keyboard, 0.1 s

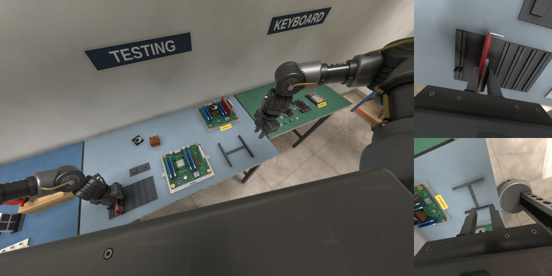R 252 546 382, 0 100 0, 33 0 -94, 28. L -453 757 128, 0 100 -1, 92 0 39, 18. Base. Camera 814, 0 84 55, 100 0 0

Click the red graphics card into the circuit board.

L> d1 r10 x18
